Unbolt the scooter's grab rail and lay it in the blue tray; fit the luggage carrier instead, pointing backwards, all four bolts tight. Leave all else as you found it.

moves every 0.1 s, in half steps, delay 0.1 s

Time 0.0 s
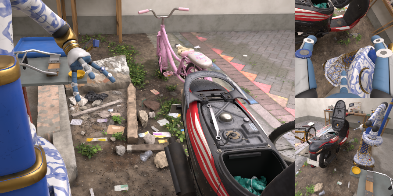C529 R455617479555559441431492428142t500418647i571541647m429541647e398535453

hold
R500494500
R500480500e500482500
R500464500e500464500
R500454500e500456500
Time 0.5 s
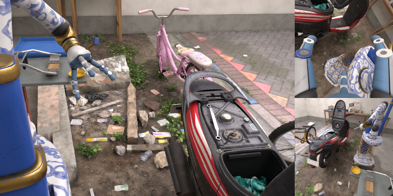C529 R455611479555559441431492428142t500418647i571541647m429541647e398531453

R500452500e500456497
R500458500e500458500
R500468500e498460507
hold
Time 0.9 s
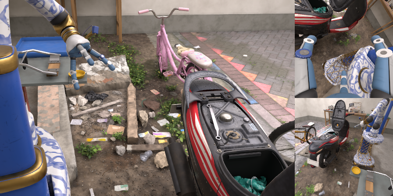C529 R455603479555559441431492428142t500418647i571541647m429541647e398521453

hold
hold
hold
hold
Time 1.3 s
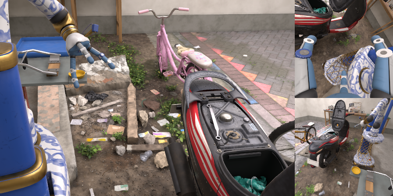C529 R455603479555559441431492428142t500418647i571541647m429541647e398521453

hold
B503499496
B507498490
B512496483
B517494476
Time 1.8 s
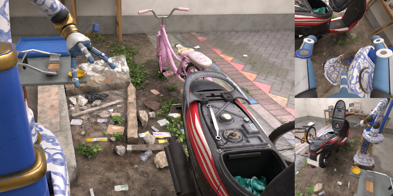C529 R456603480553559440429492430142t500418647i571541647m429541647e399521456

B521491469
B526490462
B530488456
B534487451
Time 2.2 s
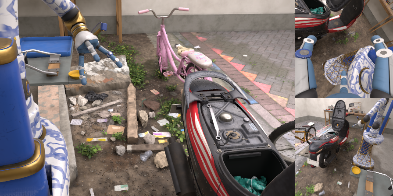C529 R463603485547559435423492437142t500418647i571541647m429541647e404521468

B537485446
B540484442
B543482438
B545481435
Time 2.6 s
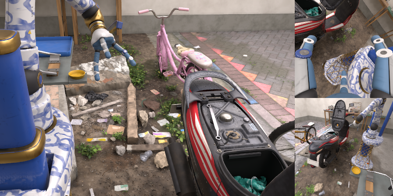C529 R474603492535559428413492451142t500418647i571541647m429541647e414521486

B547480431
B548480429
B548480429
B549480428
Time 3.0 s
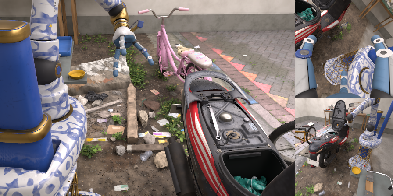C529 R492603499517559421404492473142t500418647i571541647m429541647e430521505

B549480429
B548480431
B547480432
B545481435
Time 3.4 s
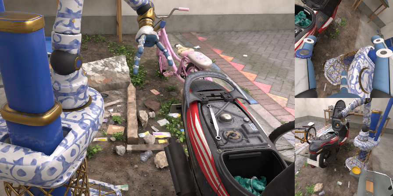C529 R507603501502559419401492491142t500418647i571541647m429541647e450521521

B543482437
B541483440
B537485446
B534487450
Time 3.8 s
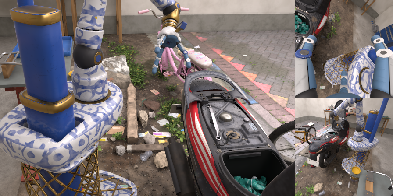C529 R523603500487559420401492510142t500418647i571541647m429541647e469521530

B530489456
B526490462
B522491468
B518493475
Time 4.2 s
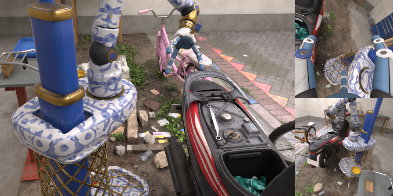C529 R533603498477559423403492523142t500418647i571541647m429541647e482521534

B513496482
B507498489
B503499495
hold
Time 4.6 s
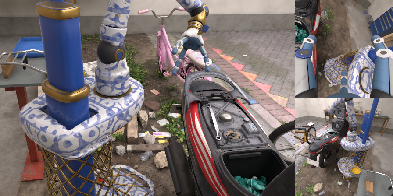C529 R536603497473559424404492527142t500418647i571541647m429541647e487521535

hold
hold
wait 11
R501502502500502497500
R503506503499506490500
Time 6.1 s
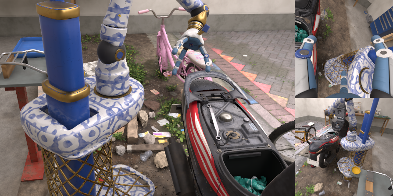C529 R536603497474559424404492527142t500418647i571541647m429541647e487521535

R505512506500512484500
R507516508500516479500
R509518511501518473500
R510524512502524466500
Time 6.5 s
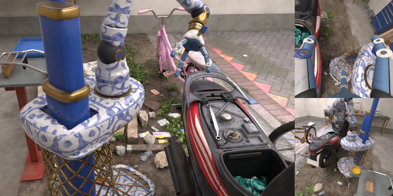C529 R538607499475563427408508538142t500418647i571541647m429541647e488521536

R513528515501530462500e507502496
R516530518502534456500e510502496
R518534521501540452500e510502499
R518536524504546449500e511504501
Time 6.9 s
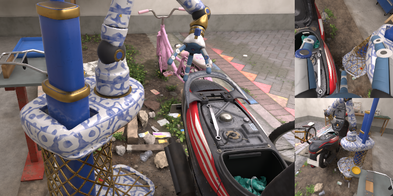C529 R541613502478570432424531557142t500418647i571541647m429541647e490522536

R521538527505552448500e510504499
R522540529507558444500e511504498
R525540532506564442500e513504497
R526540533508570442500e514504498
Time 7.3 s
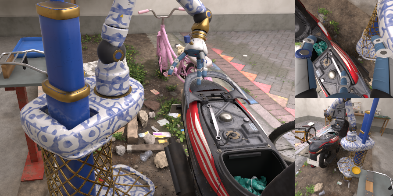C529 R546622509483580443470551581142t500418647i571541647m429541647e493523536

R530540535511576443500e514504498
R531540536511580443500e516504497
R531538539513584444500e515504495
R533536538515590447500e516504494
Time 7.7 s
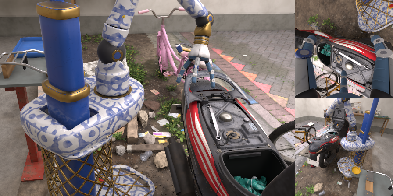C529 R553631517490590457541543580142t500418647i571541647m429541647e497524536

R534534536516592452500e516506494
R536532538519594455500e516506494
R536528538521596458500e515506493
R537526537523598459500e515506490
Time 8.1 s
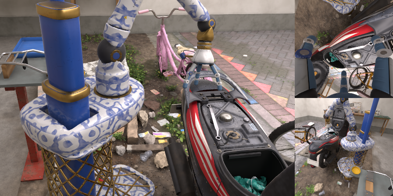C529 R561639527500597475596507525142t500418647i571541647m429541647e501526536

R540524534524598463500e515506490
R539520533525596468500e515506490
R536516530526592472500e513504491
R536514527529590475500e512504490
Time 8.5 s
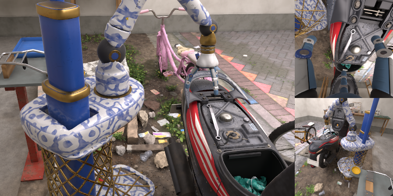C529 R569643534509599487591486462142t500418647i571541647m429541647e505527534

R537510524529586478500e512504490
R535508520528582481500e512506490
R531506518527578485500e512504490
R529506515526572488500e511504491
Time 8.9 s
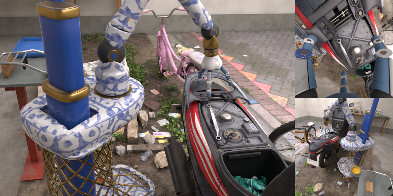C529 R578646539520598498547489412142t500418647i571541647m429541647e507529532

R527504513525564489500e508504491
R525502510523558490500e508504491
R522500507520550493500e506504492
R519500507519542494500e505504493
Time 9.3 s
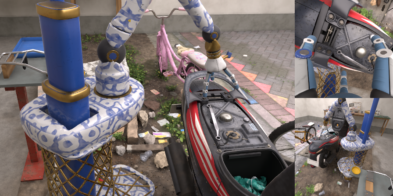C529 R584646542528596505501505400142t500418647i571541647m429541647e509530530

R517500507516534494500e505502493
R511500504512526495500e505500496
R508500501509518498500e503500497
R504500502504510499500
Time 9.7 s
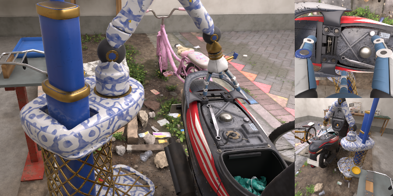C529 R587646543533594508478516404142t500418647i571541647m429541647e510530530

hold
hold
hold
hold
hold
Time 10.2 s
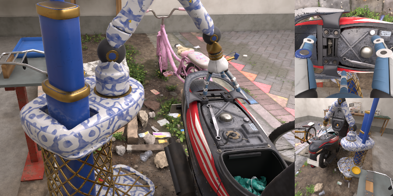C529 R587646543533594508475517405142t500418647i571541647m429541647e510530530

hold
R498504491503498503500t500505500i495497500m505497500
R495508485504494505500t500511500i491495500m509495500
R493512482507492505500t500512500i490494500m510494500
R490514479508492506500t500510500i491495500m509495500
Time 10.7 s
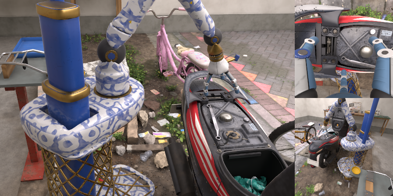C529 R586648541531594512478519404128t500428647i562536647m438536647e512531525

R490516477508490506500t500507500i491495500m509495500
R492516475509490508500t500505500i491495500m509495500
R491516474508490509500t500505500i491495500m509495500
R488518474509488511500t500506500i491495500m509495500
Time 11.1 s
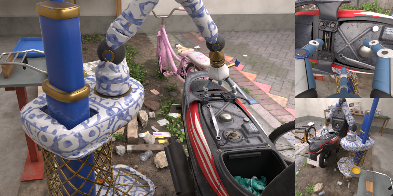C529 R584652535524595519484523404107t500436647i552530647m448530647e515533516

R486520472511488509500t500507500i491495500m509495500
R487520469511488509500t500508500i490494500m510494500
R488520474508488509500t500508500i490494498m510494498
R486520475508488509500t500508500i490494494m510494494e514522458
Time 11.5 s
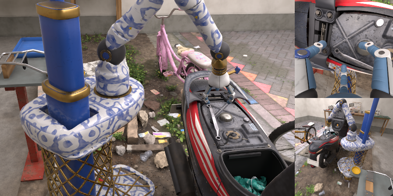C529 R581656530515595527491529405083t500445647i541523647m459523647e518537507

R486518475508490509500t500508499i490494489m510494489e513522460
R488516474506490510500t500508500i489494488m511494488e512522465
R489516481506490510500t500511494i490494491m510494491e512520474
R490516482507492508500t500512490i491495496m509495496
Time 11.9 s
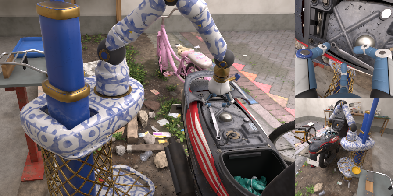C529 R578660525506594533496533406055t500456646i527516634m473516634e520541499

R490514482505492506500t500512487i493496498m507496498
R491510487504494505500t500511491
R496506493503496503500t500509495i498499500m502499500
Rt500507498
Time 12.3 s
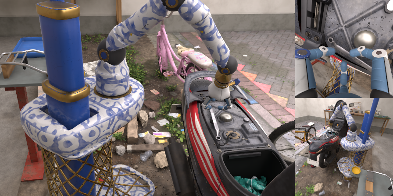C529 R576662522501593536499536407035t500471633i520512632m479512632e522544496

R500500500498500501500t500505499
Rt500495502i496498498m504498498
Rt500502501i499500500m501500500
Rt500503500
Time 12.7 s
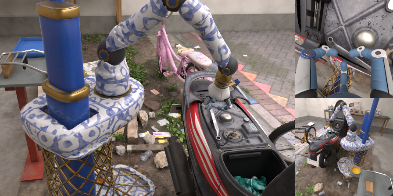C529 R576662522500593536499536407032t500472634i519511632m481511632e522544496

hold
hold
Ri501500500m499500500
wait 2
R497506500494500500500
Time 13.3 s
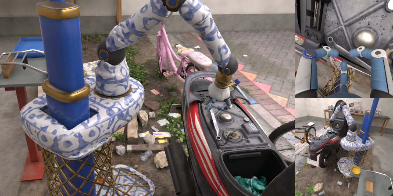C529 R576662522500593536499536407030t500477633i520512633m480512633e522544496

R493512498487500501500
R490520498479500500500
R489522496473500499500
R490520498474500501500
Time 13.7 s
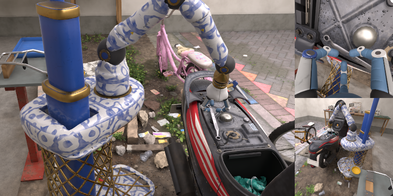C529 R574666521501597523499523403030t500477633i520512633m480512633e523542504

R493514498482502500500
R496506498490500501500
hold
R500500500
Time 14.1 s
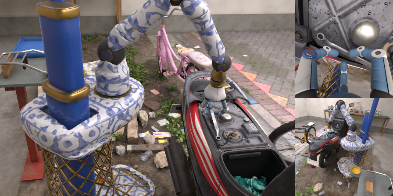C529 R573668520500599514498514401030t500477633i520512633m480512633e524542510

hold
hold
R500504500
R500506500
R500508500
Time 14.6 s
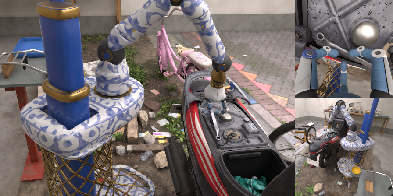C529 R573669520500599514498514401030t500477633i520511632m480512633e525542510

R500498500
hold
hold
hold
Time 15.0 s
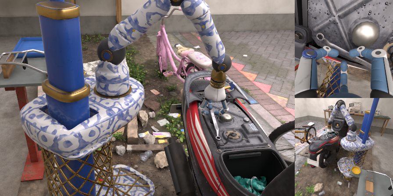C529 R573669520500599514498514401030t500477633i520511632m480512633e525542510

R500500500
hold
R500500500503500500500
R500500503513500499500
R500502506526500499500
R500504506531500499500
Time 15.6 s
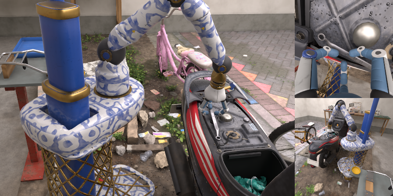C529 R573669521500597523498523403030t500477633i520511632m480512633e524544504

R500506506528500499500
R501504504517500498500i501500502
R500504503i501501503
Ri500500501
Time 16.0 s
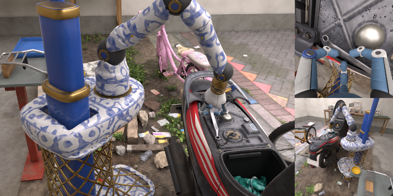C529 R573669522501594535499535406030t500477633i520511633m480512633e524547495

Rt500503500i498499500m503498500
R500500500501500502500t500505500i495497500m504498500
Rm504498500
Rt500504500i500500499m504498500
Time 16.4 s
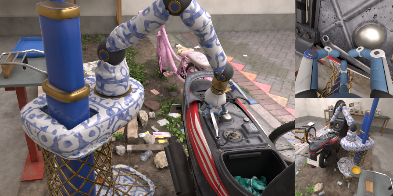C529 R573669522501593536498536407022t500482633i516509633m484510633e524547495

Rt500503500i501501499m504497500
Rt500503500i502501500m504497500
Rt500499500i499500500m501500500
Rt500501499i495497499m503499498
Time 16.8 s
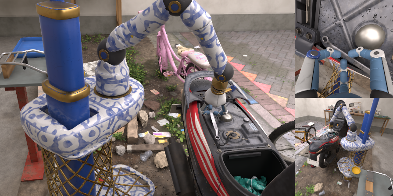C529 R573669522500593536498536407018t500484633i518510632m487507633e524547495

Rt500502500i498499500m501499500
Rt500503500i496498500
Rt500500499i498499499m502499499
Rt500502498i495497497m505497496
Rt500504496i492496494m509496493
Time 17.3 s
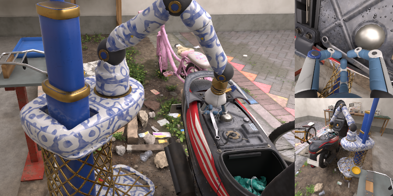C529 R573669522500593536498536407015t500486632i515508633m487507633e524547495

Ri492496494m509496494
Rt500504498i491496495m510496494
Rt500502500i492497496
hold
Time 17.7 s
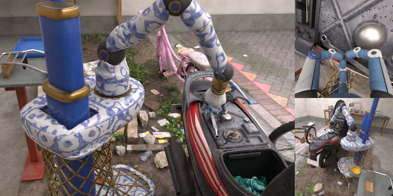C529 R573670522500593536498536407009t500491628i514505631m488503632e524547495

hold
R500494500497500500500i493499496m509498494
R500488500494500500500t500499501i493499497m508499495
R500480503492500499500i494500497
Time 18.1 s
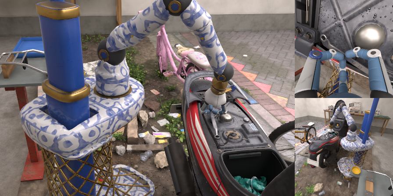C529 R573669522501594535499535406008t500491628i514505631m488503632e524546496

R498478504490500501500m507499496
R500486503493500501500t500498502i495500498m507500496
hold
R502498499
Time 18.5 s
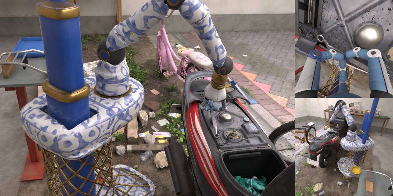C529 R573666523500595530498530405009t500491628i514506631m488504632e522543500

Rm506500496
R500500500
R500504500503500500500t500497502i496500498m506500497
R500510497504500499500
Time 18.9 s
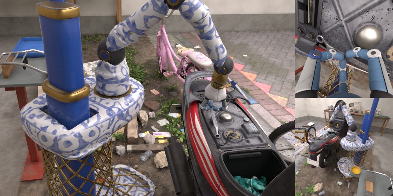C529 R573666523500595530498530405009t500491629i514506632m488504632e523543500

R500512497506500500500
R499510498507500499500t500499501i495499497m506499496
R500508500507500499500m507499495
R499508498t500501500i494499497
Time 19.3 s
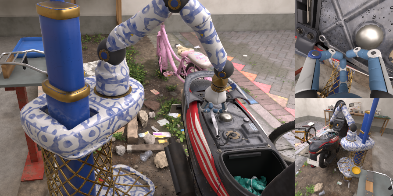C529 R573668522501594534499534406011t500489630i514506632m488504633e524546496

R500508500503500500500
R500508500i494499497
R499506498t500497503i497501501m501503500
R500500500
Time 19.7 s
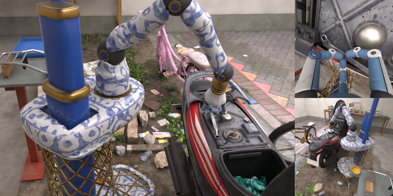C529 R574670522501593536499536407010t500490630i514506632m488504632e524547495

Ri496501501
Rt500498502i496501500m501503500
hold
Ri496500500m503502500
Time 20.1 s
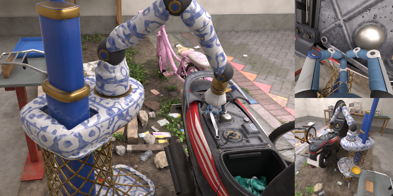C529 R574670522501593536499536407013t500487633i513507633m487506633e524547495

Rm503502499
Ri496500499
R498506501m504502498
R498510501
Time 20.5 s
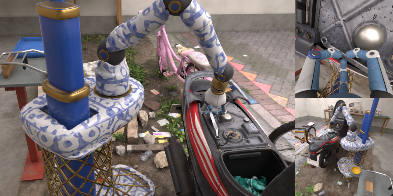C529 R574669522501593536499536407013t500486633i512507634m486507633e524547495

R500500500i497500498m505501498
Rm505501499
hold
R500500500i496499498m506500498
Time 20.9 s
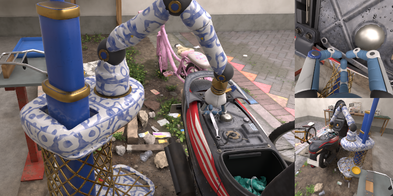C529 R574669522501593536499536407013t500486633i512507633m487508633e524547495

Rt500501500m506500498
Rm506500498
hold
Rt500497499i498500497m504501497
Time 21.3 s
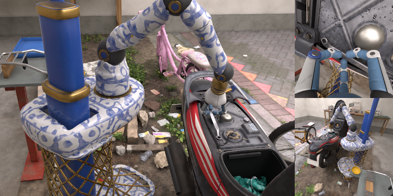C529 R574669522501593536499536407013t500487633i513507634m487508633e524547495

Rt500490499i503504497m498504497
Ri504505497m496505497
Rt500494500i505504498m495505498
Ri504502500m495503500
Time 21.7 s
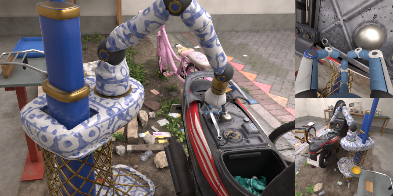C529 R574670522501593536499536407024t500478632i516511631m485511631e524547495

Ri503500502m497500502
Rt500501500m498498502
hold
Ri501499501
